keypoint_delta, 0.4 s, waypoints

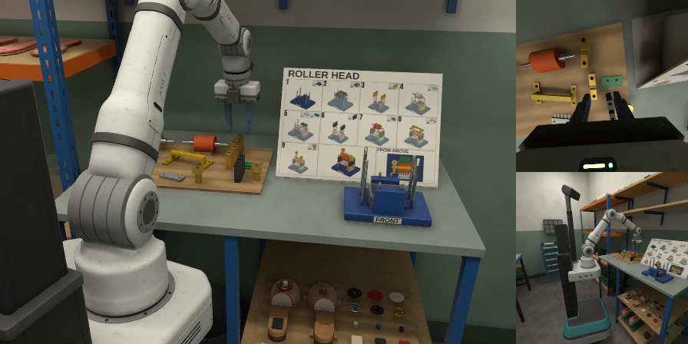R -48 421 1232, 3 100 6, 97 -2 -24, 42. Base. Camera 547, 0 41 91, 100 -1 0

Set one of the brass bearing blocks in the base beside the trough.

R484530521493499489493501489 B500500500
